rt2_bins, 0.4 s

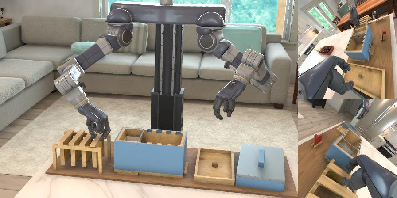R 574 -172 135, 0 -1 -100, -1 100 -1, 15, tips 15 32 124, 24 62 125, 7 62 125, -10 40 62, -21 40 56. L 449 296 214, 0 0 -100, -71 70 0, 32, tips 15 -23 124, 24 -70 125, 7 -71 125, -10 -40 66, -22 -39 60. Base. Camera 2057 288 792, -94 -17 -31, -18 98 1

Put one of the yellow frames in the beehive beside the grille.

0 127 130 176 128 128 128 254 128 128 128 128 128 128 128 128 128 128 129 125 127 129 126 128 128 128 128 128 128 169 128 128 128 128 128 128 128 128 128 128 128 128 128 128 128 128 128 128
